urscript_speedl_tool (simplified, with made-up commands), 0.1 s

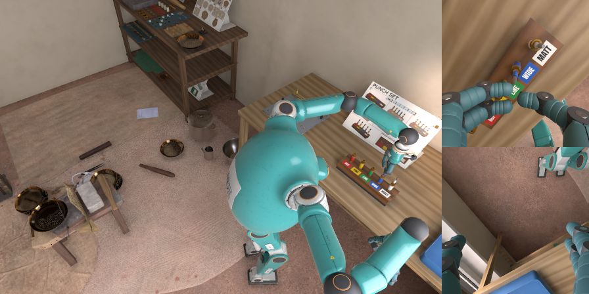R 572 1067 411, 0 100 0, -7 0 100, 126, tips 0 -75 146, 12 74 147, -12 74 147. L 781 1144 873, 2 100 5, -35 5 -94, 5, tips 0 11 130, 12 -11 131, -12 -10 130. Base. Camera 1306, 0 75 66, 100 0 0

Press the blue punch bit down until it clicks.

right: speedl(in_tool([0.000, 0.000, 0.000, 0.00, 0.00, 0.00]), a=5)
right: rq_move(0)
right: set_thumb([0.000, 0.000, 0.000])
right: set_index([0.000, 0.000, 0.000])
right: set_middle([0.000, 0.000, 0.000])
left: speedl(in_tool([-0.002, 0.004, 0.019, 0.00, 0.00, 0.00]), a=5)
left: rq_move(255)
left: set_thumb([0.000, -0.028, 0.000])
left: set_index([0.000, 0.018, 0.000])
left: set_middle([0.000, 0.018, 0.000])
set_base([0.000, 0.000, 0.00])
